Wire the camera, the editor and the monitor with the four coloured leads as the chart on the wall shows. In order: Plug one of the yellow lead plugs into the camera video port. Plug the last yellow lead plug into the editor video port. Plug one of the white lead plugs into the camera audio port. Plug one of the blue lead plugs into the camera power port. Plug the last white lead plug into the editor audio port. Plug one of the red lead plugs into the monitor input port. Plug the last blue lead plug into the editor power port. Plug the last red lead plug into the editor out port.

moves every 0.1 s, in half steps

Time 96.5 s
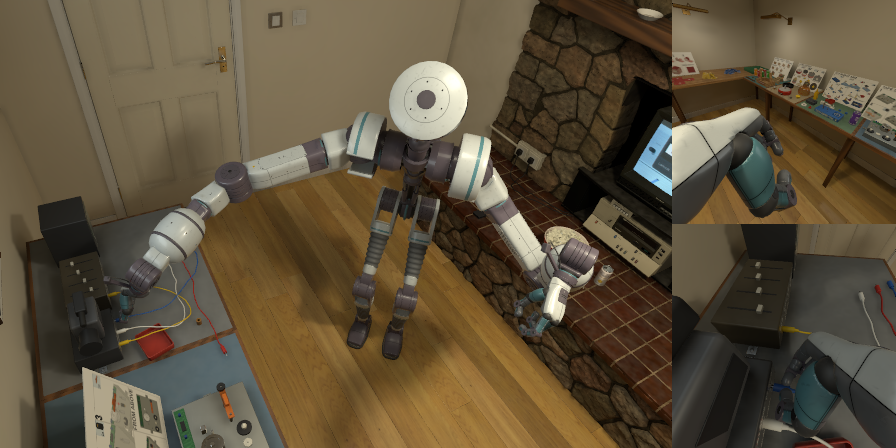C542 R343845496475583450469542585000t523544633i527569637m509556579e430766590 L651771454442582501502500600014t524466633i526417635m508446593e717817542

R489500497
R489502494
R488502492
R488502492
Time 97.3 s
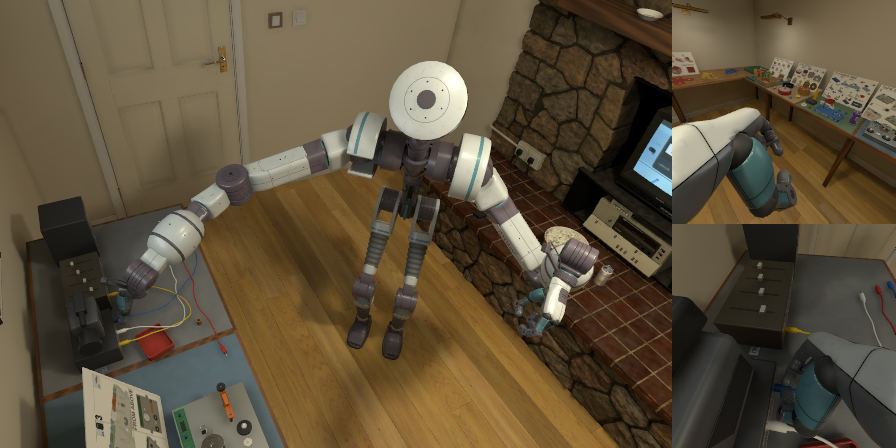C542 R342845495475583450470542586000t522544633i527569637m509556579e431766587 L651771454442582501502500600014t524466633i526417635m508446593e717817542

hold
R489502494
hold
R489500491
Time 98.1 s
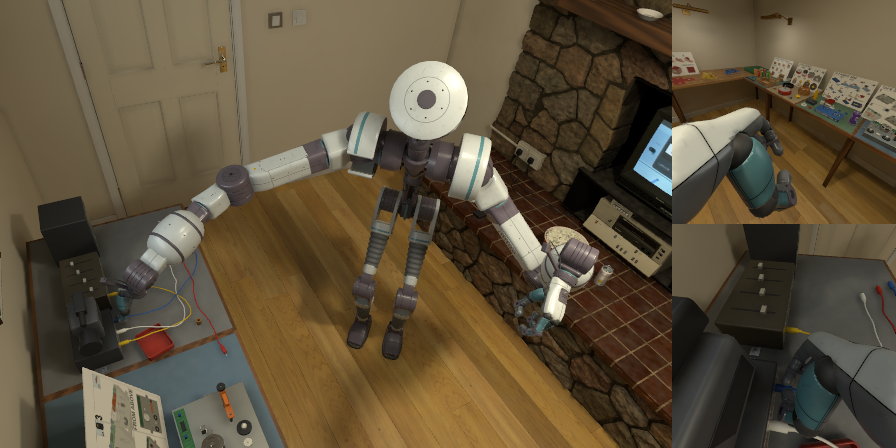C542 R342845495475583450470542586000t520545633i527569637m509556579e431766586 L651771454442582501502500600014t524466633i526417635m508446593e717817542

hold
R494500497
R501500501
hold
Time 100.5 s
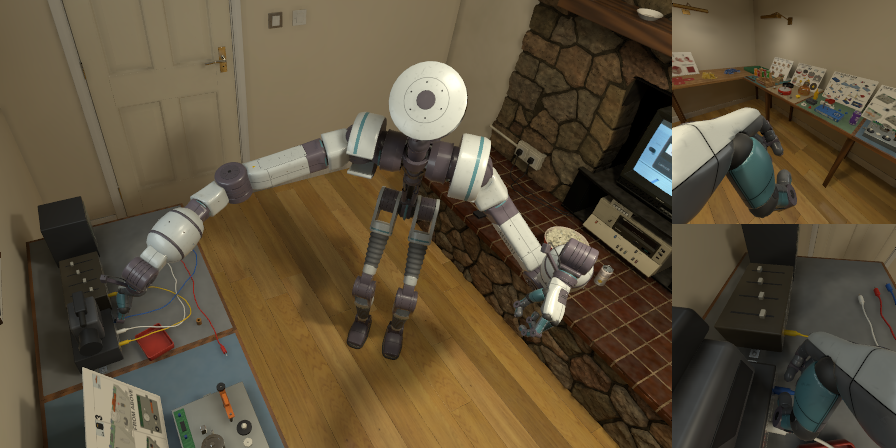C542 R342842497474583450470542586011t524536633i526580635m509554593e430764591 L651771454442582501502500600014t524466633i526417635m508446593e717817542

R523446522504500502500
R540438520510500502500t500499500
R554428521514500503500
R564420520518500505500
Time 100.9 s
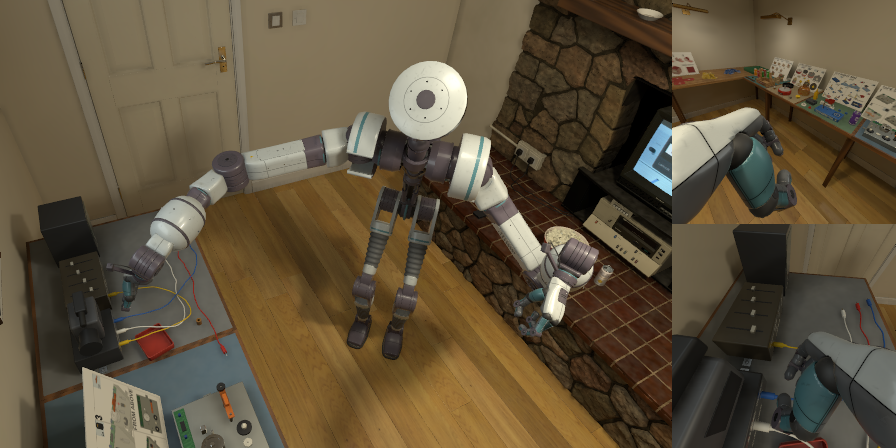C542 R349830501472585455469537588014t524535633i526582635m509554593e426759600 L651771454442582501502500600014t524466633i526417635m508446593e717817542

R567416520518500505500e489462529
R564422517517500504500
R553432516515500502500
R541452512513500502500
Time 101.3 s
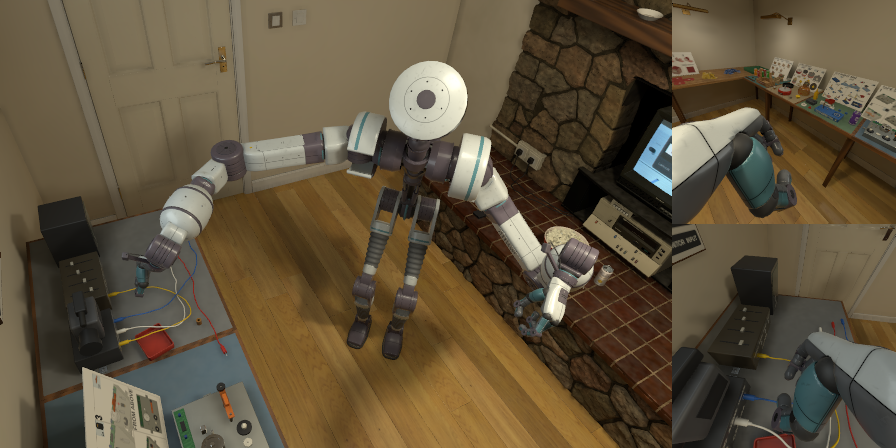C542 R361814506469588464468526591014t524535633i526583635m509554593e424752606 L651771454442582501502500600014t524466633i526417635m508446593e717817542

R528468507508500500500
R514484503506500500500
hold
hold
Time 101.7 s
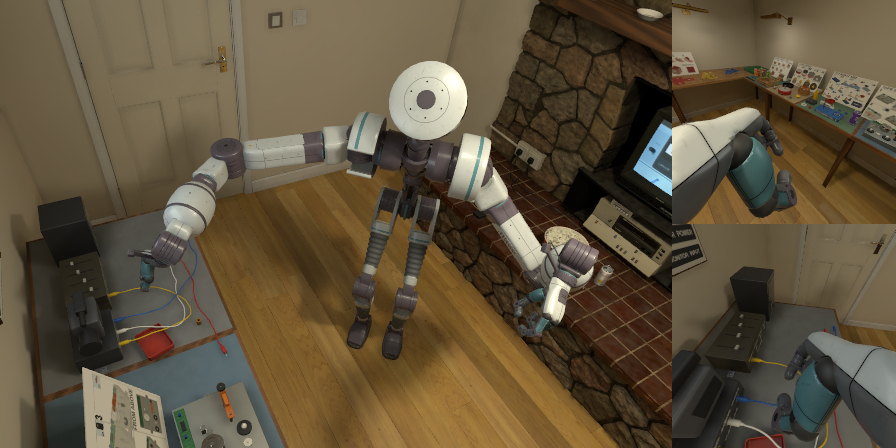C542 R365810507468589468468522592014t524535633i526583635m509555593e424751606 L651771454442582501502500600014t524466633i526417635m508446593e717817542

hold
R503498500500494500500
R507498502501484501500
R511496503503474503500
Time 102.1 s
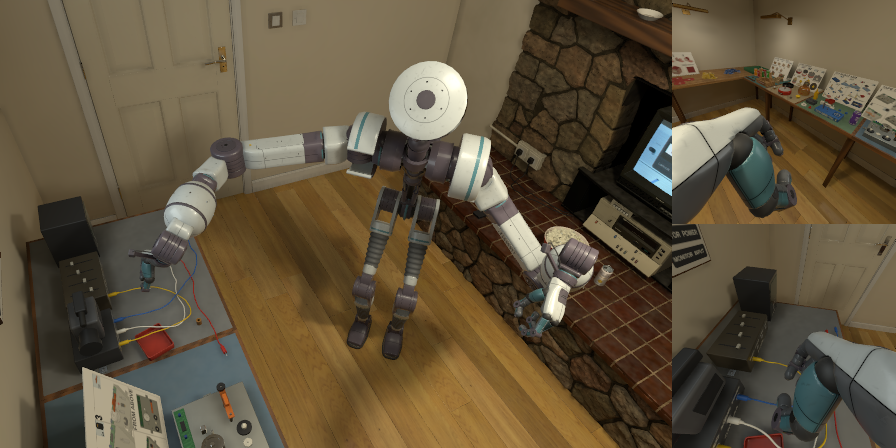C542 R365810507469589467465522591014t524535633i526583635m509554593e423751608 L651771454442582501502500600014t524466633i526417635m508446593e717817542

R517494504501468504500
R525488504501462504500
R534486504500460503500
R542482505500458503500
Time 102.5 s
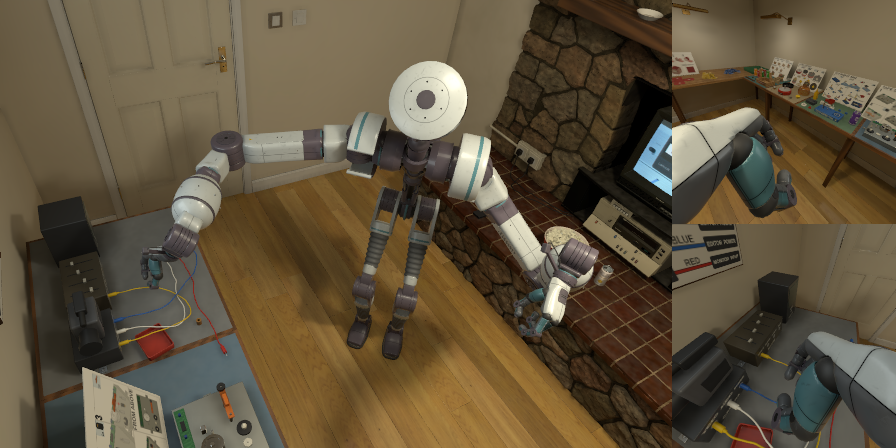C542 R370808507475589461442518579014t524535633i526583635m509555593e422749617 L651771454442582501502500600014t524466633i526417635m508446593e717817542

R551480505500458503500
R556474505500458506500
R562472505498458504500
R569470504498458504500
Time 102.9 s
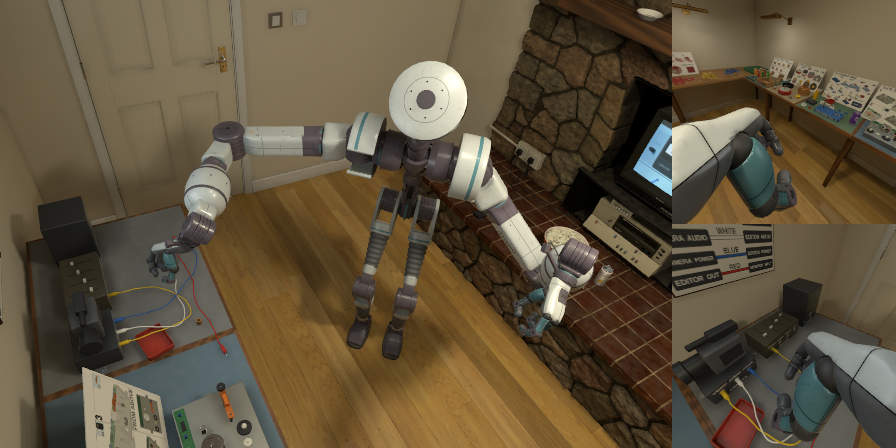C542 R382803508484588455421516559014t524535633i526583635m509555593e422746629 L651771454442582501502500600014t524466633i526417635m508446593e717817542

R573470506498458504500
R578466505498458504500
R580464505497458503500
R582462503497458503500
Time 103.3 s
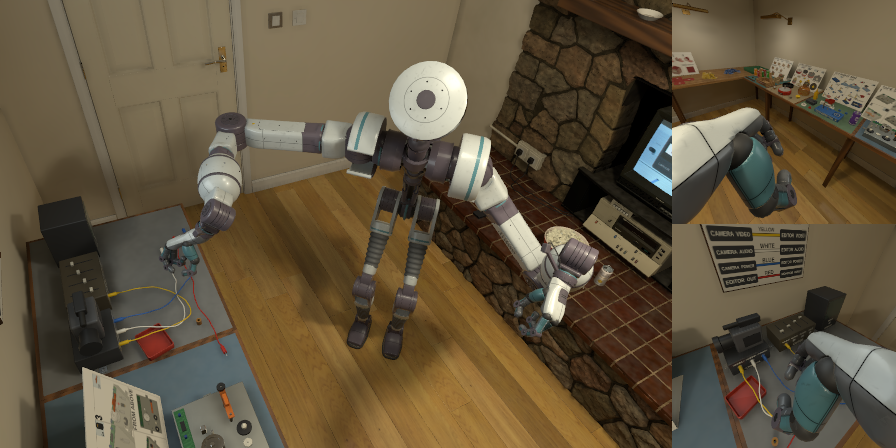C542 R398796509494587452407512534014t524535633i526583635m509555593e422743640 L651771454442582501502500600014t524466633i526417635m508446593e717817542

R583464505497458503500
R583464505497458503500
R583462505496458501500
R583462505496458501500
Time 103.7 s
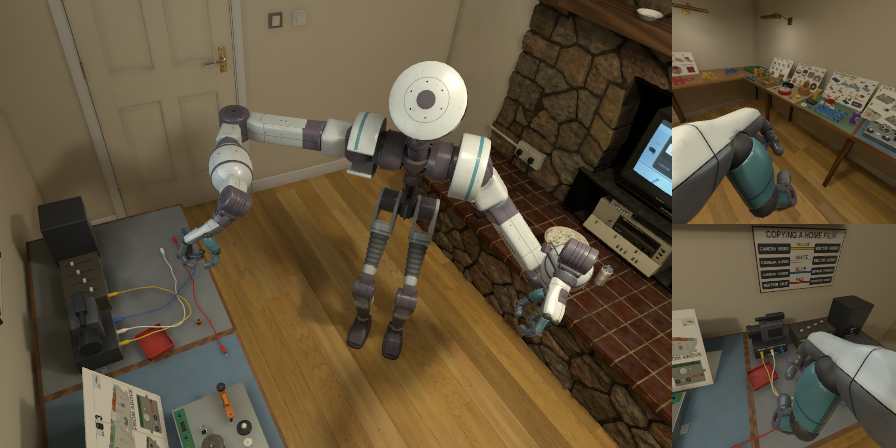C542 R413790509504587450401510510014t524535633i526583635m509555593e424741649 L651771454442582501502500600014t524466633i526417635m508446593e717817542

R585462504496458501500
R582462503496456501500
R579464503494456500500
R573466503494458500500
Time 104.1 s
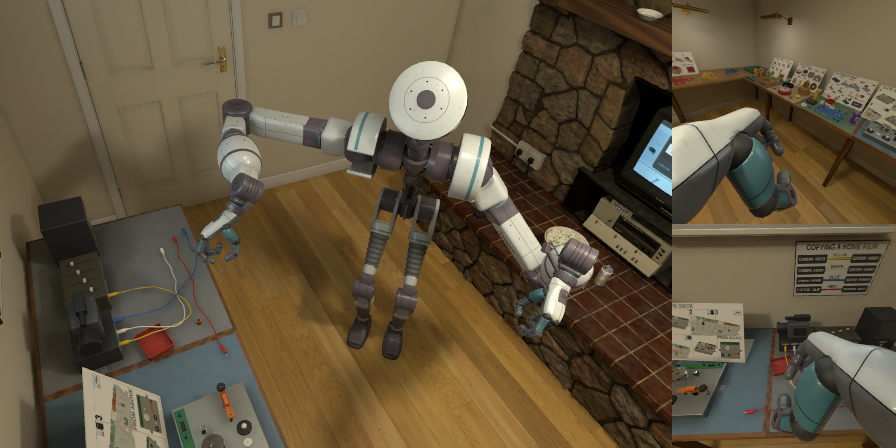C542 R432782511518586452403507477014t524535633i526583635m509555593e426738657 L651771454442582501502500600014t524466633i526417635m508446593e717817542

R572468502494458500500
R566468501494458500500e505500526
R562472500494456500500
R552474501493458498500
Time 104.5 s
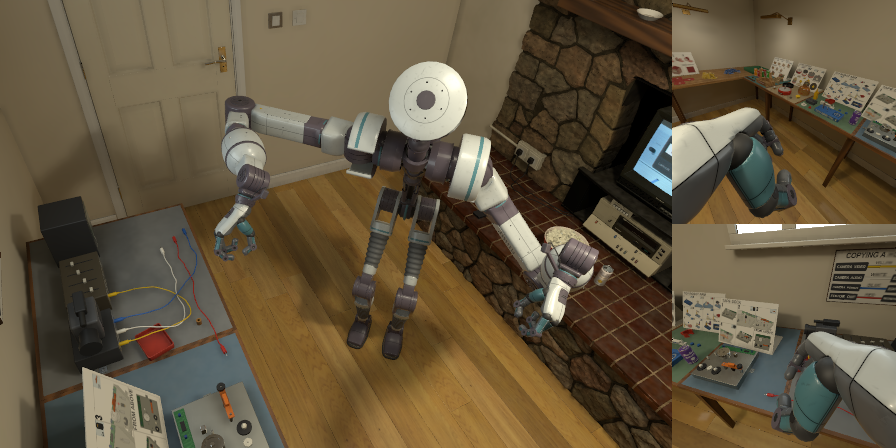C542 R447776511530585456414504450014t524535633i526583635m509555593e427738661 L651771454442582501502500600014t524466633i526417635m508446593e717818542

R547476501493458498500
R540480499494458497500
R533484497494458497500
R521490497494462497500
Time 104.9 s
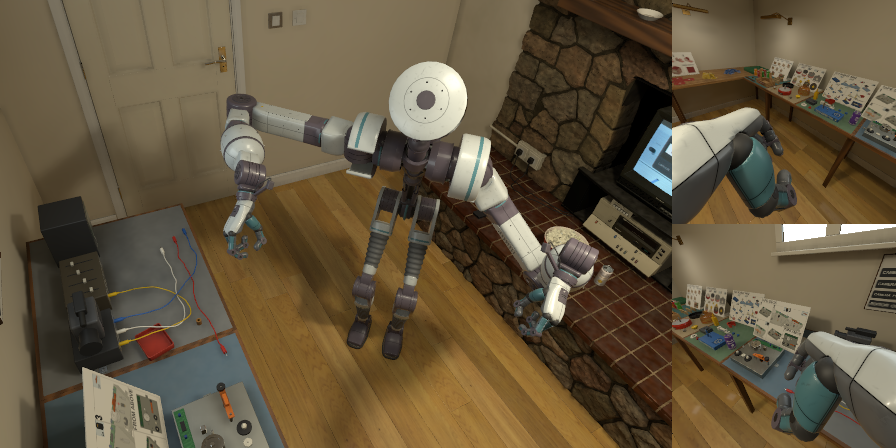C542 R456772512541583463432502427014t524535633i526583635m509555593e428737664 L651771454442582501502500600014t524466633i526417635m508446593e717818542

R511492498494466497500
R506494497496474498500
R501496499497484497500
R501498499499492499500
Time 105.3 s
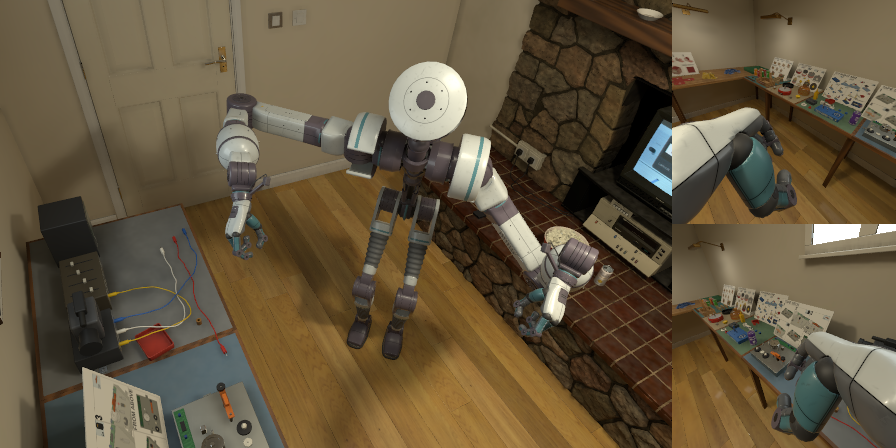C542 R458770512547582469446500416014t524535633i526583635m509555593e428737664 L651771454442582501502500600014t524466633i526417635m508446593e717818542

hold
hold
hold
B500499499
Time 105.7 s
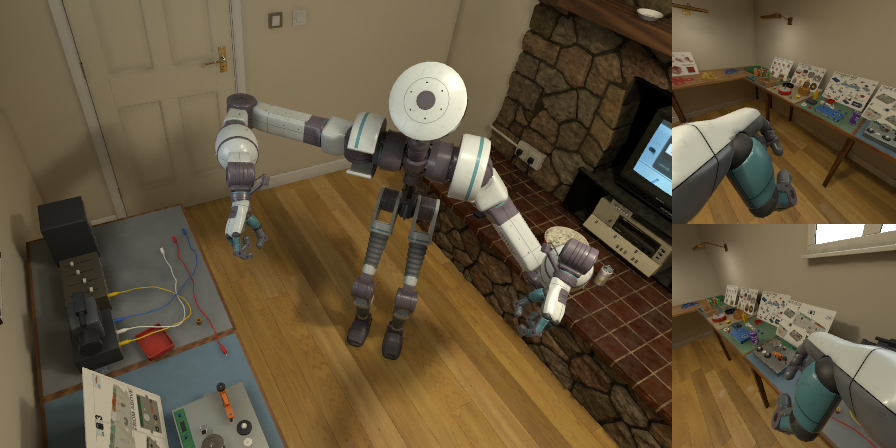C542 R458770512549582470447500415014t524535633i526583635m509555593e428737664 L651771454442582501502500600014t524466633i526417635m508446593e717818542

B500498496
B500495492
B500492487
B500489483
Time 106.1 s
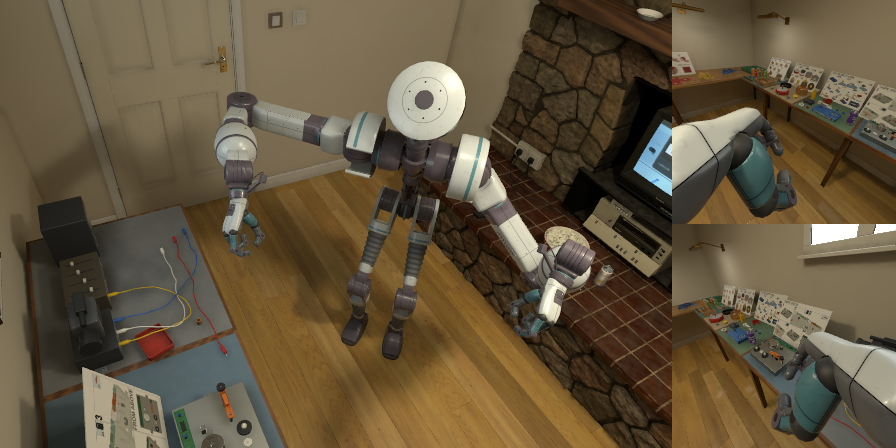C542 R455770515548582469446500416014t524535633i526583635m509555593e427737668 L647771454442582502504500600014t524466633i526417635m508446593e714818540

B500487478
B500485474
B500482470
B499479466
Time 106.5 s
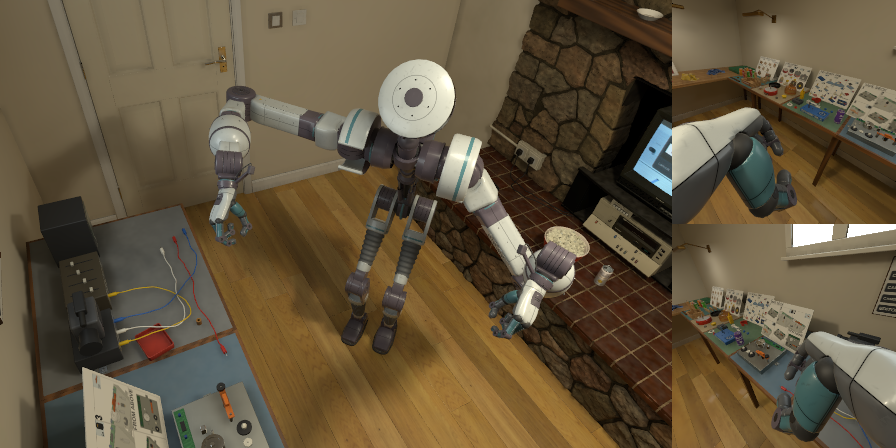C542 R444770525546582466441500419014t524535633i526583635m509555593e425737681 L631771453443582506510500599014t524466633i526417635m508446593e702818534

B499476462
B499474457
B499472454
B499471451
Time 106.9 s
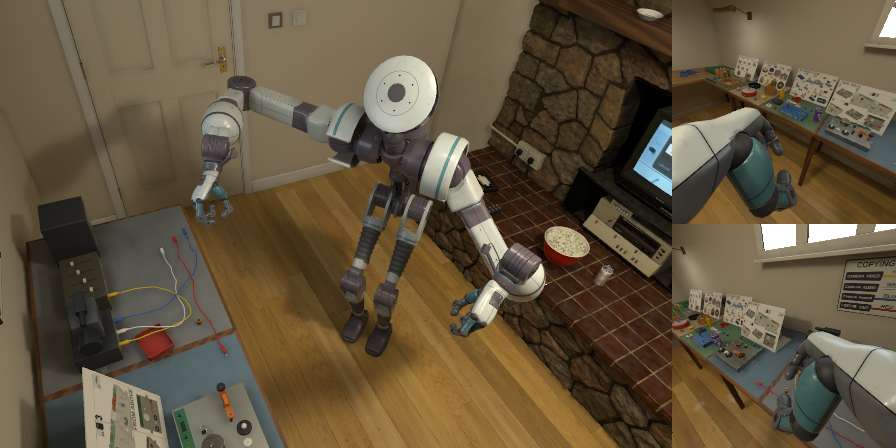C542 R421770549542582461431500428014t524535633i526583635m509555593e423737705 L599771454444582513523500597014t524466633i526417635m508446593e681817526

B499469448
B499467444
B498464441
B498463439
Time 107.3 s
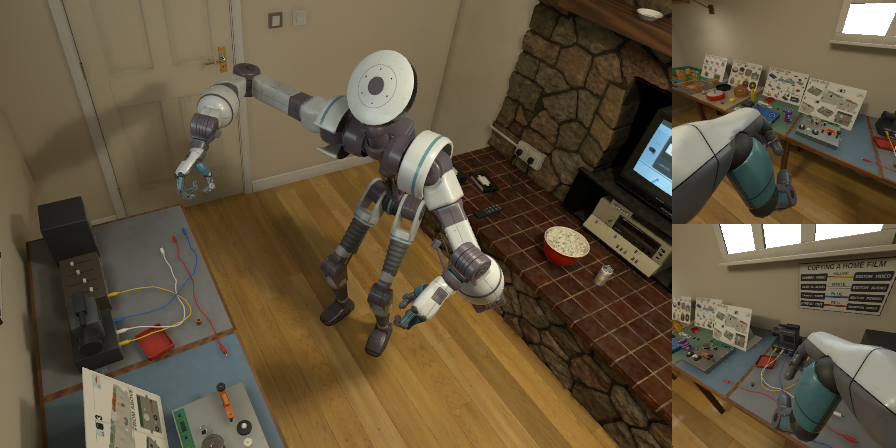C542 R399770581535582455421500439014t524535633i526583635m509555593e424737735 L560771460447582522537500593014t524466633i526417635m508446593e652817519

B498461437
B498461434
B498459432
B498459431
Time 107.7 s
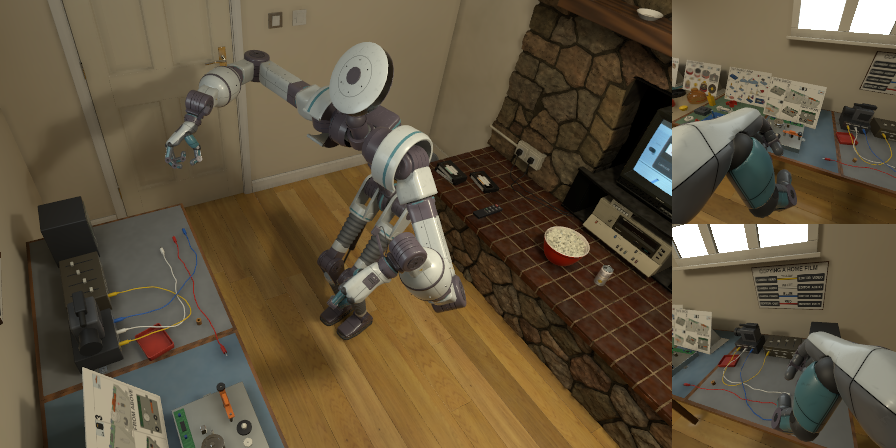C542 R381770617528582450412500452014t524535633i526583635m509555593e432737770 L521771473451582530551500586014t524466633i526417635m508446593e617817516

B498458430
B497457429
B497456428
B497456428
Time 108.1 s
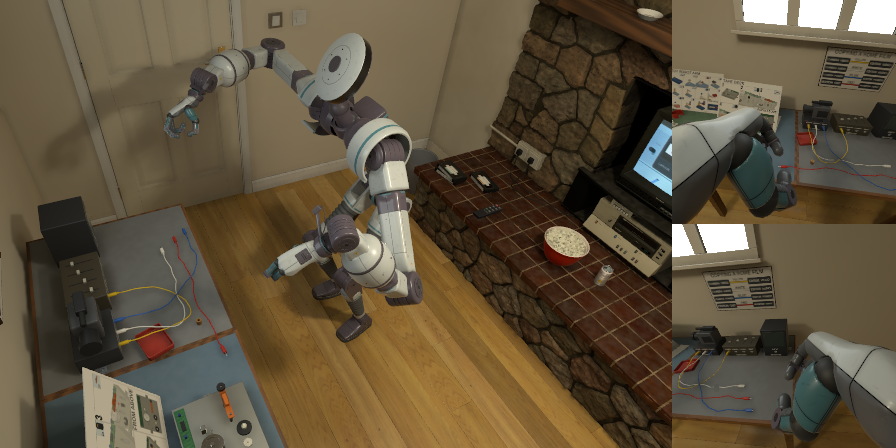C542 R367770672516582445404500472014t524535633i526583635m509555593e447737806 L471771501458582540569500572014t524466633i526417635m508446593e579817521

B498456427
B498456427
B498457428
B497457429
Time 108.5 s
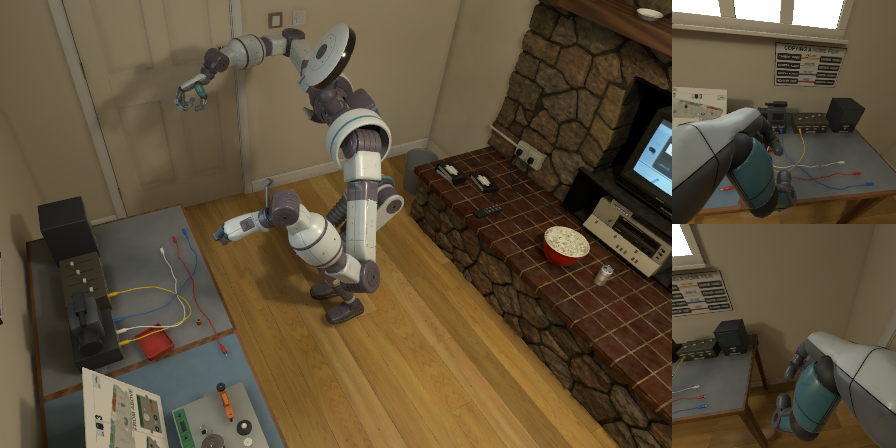C542 R364770725505582443400500492014t524535633i526583635m509555593e470737839 L432771535467582547582500557014t524466633i526417635m508446593e542817533

B497458430
B497458431
B498460432
L500500500500500500500 B498460434
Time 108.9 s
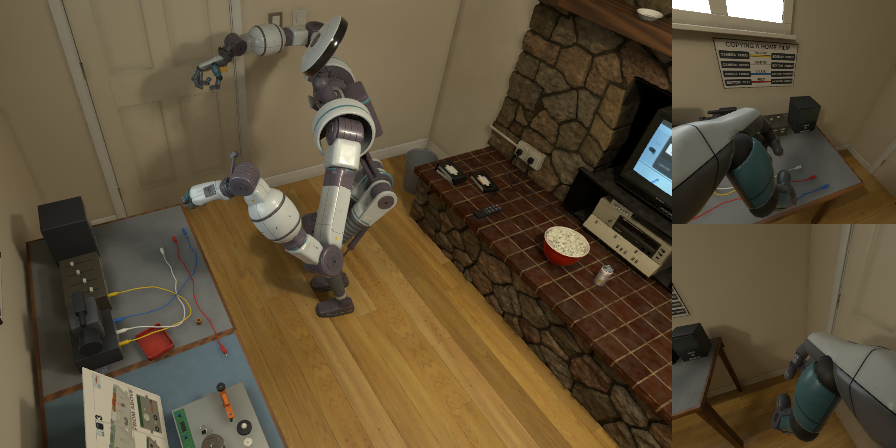C542 R370770768495582443400500509014t524535633i526583635m509555593e497737866 L406771570476582552591500542014t524466633i526417635m508446593e509817552

B498462436
L501500499 B498463439
B499465442
B499466444
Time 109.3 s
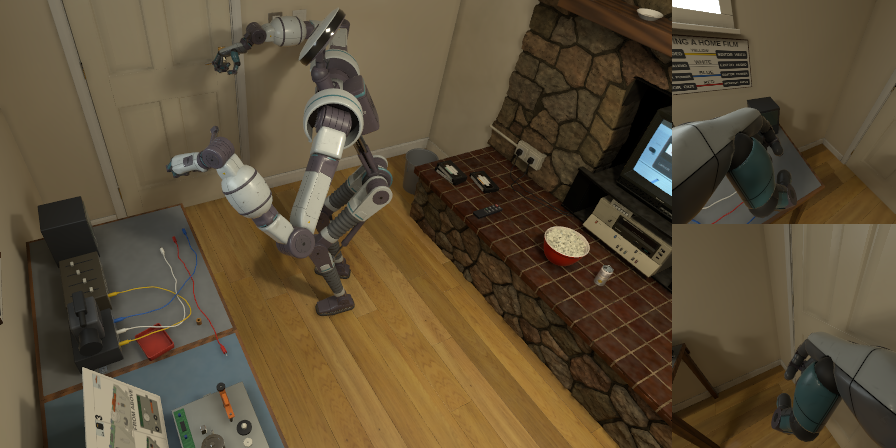C542 R386770816484582445404500528014t524535633i526583635m509555593e526737885 L382771615487582556597500524014t524466633i526417635m508446593e484817574

B499468447
B499470450
B499473455
B499475458
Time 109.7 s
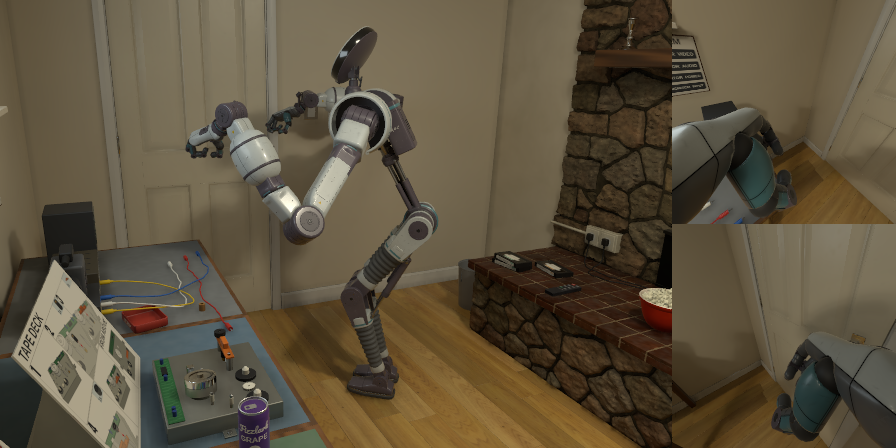C516 R426580946473582449412500547014t524535633i526583635m509555593e577547986 L382581750498582557600500504014t524466633i526417635m508446593e473627689

B499477462
B500479465
B500481470
B500484474
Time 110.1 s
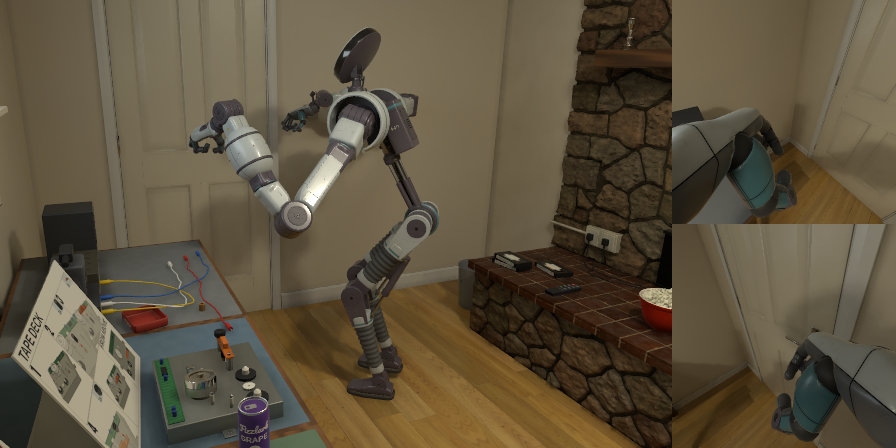C516 R442580966468582452417500555014t524535633i526583635m509555593e596547991 L379581775504582557600500494014t524466633i526417635m508446593e464627706

B500487478
B500490482
B500492487
B500495492
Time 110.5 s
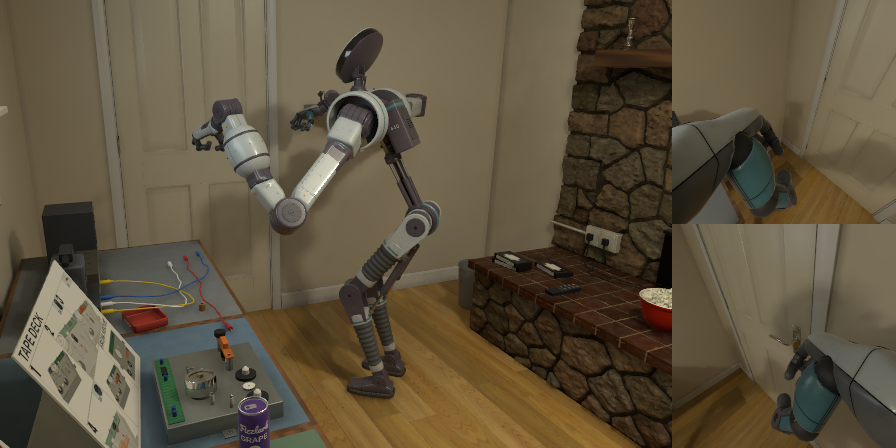C516 R451580975466582454420500560014t524535633i526583635m509555593e606547993 L378581788506582557599500489014t524466633i526417635m508446593e459627715

hold
hold
hold
hold
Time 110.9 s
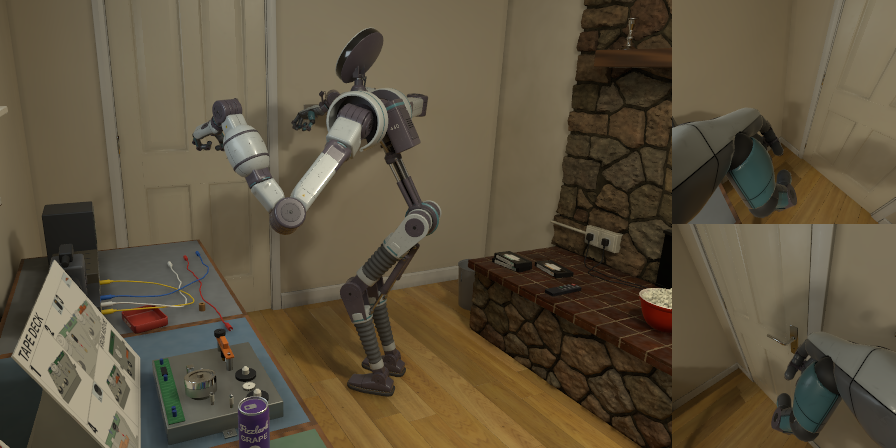C516 R452580976465582454420500560014t524535633i526583635m509555593e607547993 L378581789507582557599500489014t524466633i526417635m508446593e459627716

hold
hold
L490508487500498500500
L478520471500496500500
